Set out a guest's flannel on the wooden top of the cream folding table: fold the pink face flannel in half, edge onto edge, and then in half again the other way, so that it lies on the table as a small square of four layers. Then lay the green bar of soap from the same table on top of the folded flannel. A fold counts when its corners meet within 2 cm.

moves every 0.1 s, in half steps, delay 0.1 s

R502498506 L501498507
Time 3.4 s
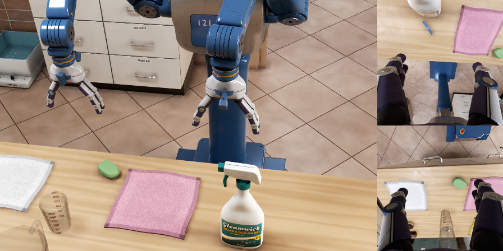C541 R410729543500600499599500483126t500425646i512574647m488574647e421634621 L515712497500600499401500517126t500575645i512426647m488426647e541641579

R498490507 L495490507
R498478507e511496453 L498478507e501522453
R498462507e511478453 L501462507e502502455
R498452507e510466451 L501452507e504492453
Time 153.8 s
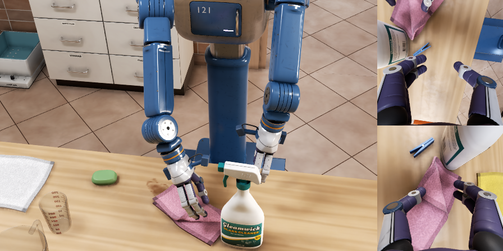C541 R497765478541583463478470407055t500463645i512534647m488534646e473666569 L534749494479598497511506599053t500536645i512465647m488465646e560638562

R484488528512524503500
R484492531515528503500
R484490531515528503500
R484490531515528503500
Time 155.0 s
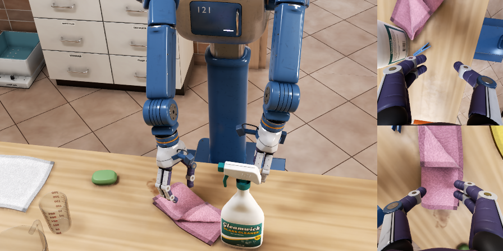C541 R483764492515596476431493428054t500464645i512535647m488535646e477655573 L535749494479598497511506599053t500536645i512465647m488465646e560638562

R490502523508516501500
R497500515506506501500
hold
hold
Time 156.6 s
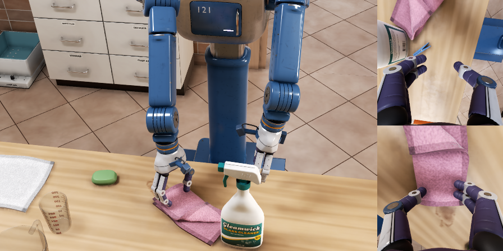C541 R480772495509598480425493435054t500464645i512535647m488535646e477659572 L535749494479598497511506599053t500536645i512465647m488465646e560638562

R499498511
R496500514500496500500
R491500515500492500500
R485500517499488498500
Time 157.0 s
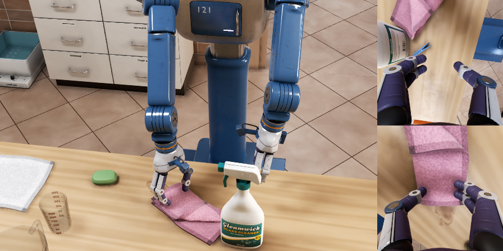C541 R479772496509598480426493434054t500464646i512535647m488535647e476659572 L535749494479598497511506599053t500536645i512465647m488465646e560638562

R482500519500486497500
R484500518502486499500t500499500
R484500515502486499500
R486500511500486500500
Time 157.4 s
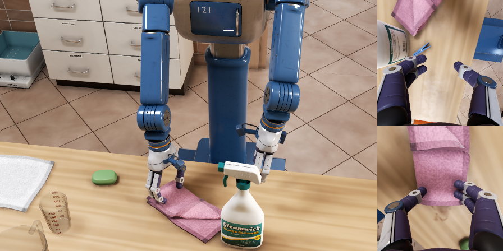C541 R475772498511598481431494427054t500464646i512535647m488535647e473657572 L534749494479598497511506599053t500536645i512465647m488465646e560638562

R485500510500486500500m500501500
R486500508500486500500t500500499
R488500507499486498500
R489500506499486498500
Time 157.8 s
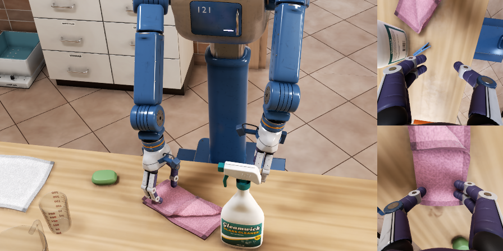C541 R472772498512598482438493422054t500463645i512535647m488535647e470657572 L535749494479598497511506599053t500536645i512465647m488465646e560638562

R488500504500486500500
R488500504502488499500
R488500504502488499500
R488500504500486500500t500500501m500501500
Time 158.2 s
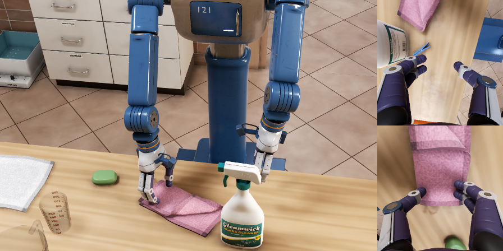C541 R469772498514598484445494417054t500464645i512535647m488535647e467657571 L535749494479598497511506599053t500536645i512465647m488465646e560638562

R490498503500486500500
R490498503499486498500
R490500503499486498500t500501500
R490500503499486498500t500501500m500502500
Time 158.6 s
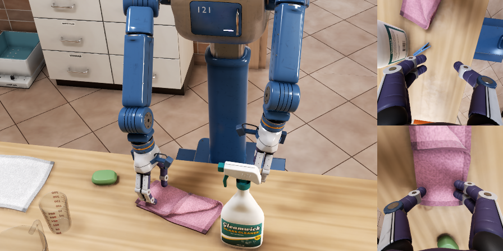C541 R466772498515598485453493412054t500463646i512535647m488535647e464658571 L535749494479598497511506599053t500536645i512465647m488465646e560638562

R491500502500486500500
R491500502500486500500
R490500500500486500500
R490498500500488500500
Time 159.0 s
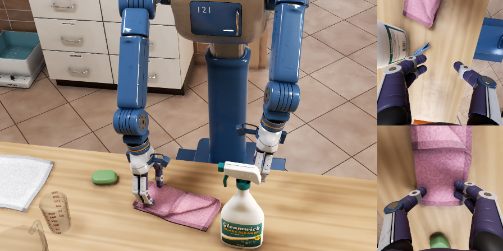C541 R464772498517598486462494408054t500464646i512535647m488535646e462659570 L535749494479598497511506599053t500536645i512465647m488465646e560638562

R492498499500488500500
R493500501499486498500
R492500499499486498500
R493500501500486500500
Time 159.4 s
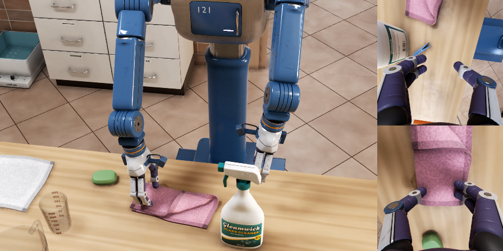C541 R462772496518598488470493405054t500464646i512535647m488535646e459660570 L535749494479598497511506599053t500536645i512465647m488465646e560638562

R493500501500486500500
R492498499500486500500m500501500
R492498499499488498500
R493500501499488498500
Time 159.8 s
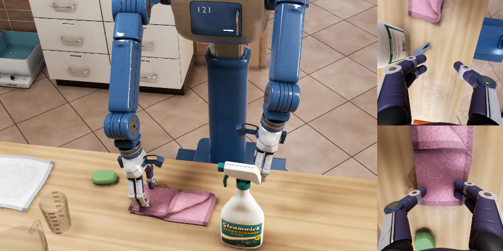C541 R460772495519598490479494402054t500464646i512535647m488535646e457662569 L535749494479598497511506599053t500536645i512465647m488465646e560638562

R494500502500488500500
hold
Rt500499500m500500501
R501498504
